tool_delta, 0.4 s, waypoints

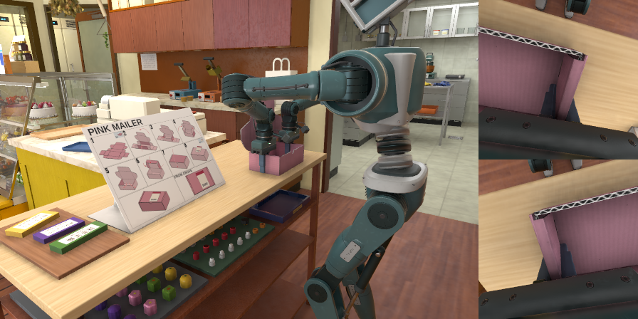R 209 415 1397, 0 100 1, -57 1 -82, 9. L 88 415 1226, -1 100 0, -58 -1 -82, 9. Base. Camera 430, -1 29 96, 100 2 0

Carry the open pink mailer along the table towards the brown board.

R506501482502501499497 L505500482499501501497 B499500500
